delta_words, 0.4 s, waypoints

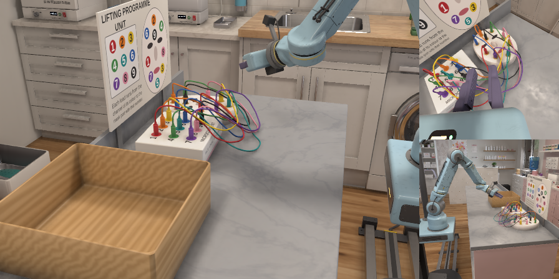R 108 333 1143, -60 42 68, 75 1 66, 20. Base. Camera 554, 0 44 90, 100 0 0

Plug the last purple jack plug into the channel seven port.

R right 16 away 26 ccw 1 tipleft 1 B500500500
